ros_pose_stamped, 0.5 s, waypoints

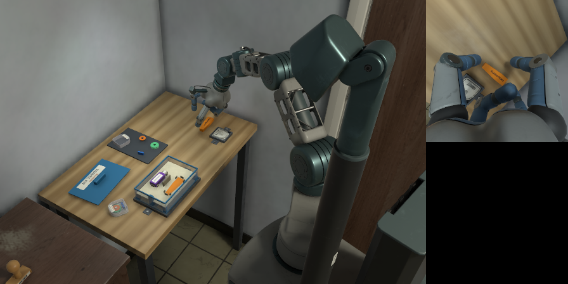R 690 -255 839, 37 9 -93, 30 -95 3, 92, tips 0 -55 158, 49 0 157, 0 56 158, 24 0 99. Base. Camera -260 649 1827, 54 -54 -65, -70 -71 0
pose: {position: {x: 0.6901, y: -0.2554, z: 0.8392}, orientation: {x: -0.969, y: -0.153, z: -0.191, w: 0.017}}
gripper: {position: 0.0923}
thumb: {thumb_x: 0.0000, thumb_y: -0.0555, thumb_z: 0.1577}
index: {index_x: 0.0492, index_y: 0.0000, index_z: 0.1575}
middle: {middle_x: 0.0000, middle_y: 0.0558, middle_z: 0.1577}
ring: {ring_x: 0.0238, ring_y: 0.0000, ring_z: 0.0986}
base: {forward: 0.0000, left: 0.0000, turn_left: 0.000}

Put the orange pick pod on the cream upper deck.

pose: {position: {x: 0.6934, y: -0.2627, z: 0.8364}, orientation: {x: -0.970, y: -0.152, z: -0.187, w: 0.028}}
gripper: {position: 0.0929}
thumb: {thumb_x: 0.0000, thumb_y: -0.0554, thumb_z: 0.1577}
index: {index_x: 0.0487, index_y: 0.0000, index_z: 0.1570}
middle: {middle_x: 0.0000, middle_y: 0.0559, middle_z: 0.1576}
ring: {ring_x: 0.0234, ring_y: 0.0000, ring_z: 0.0990}
base: {forward: 0.0001, left: 0.0000, turn_left: 0.000}
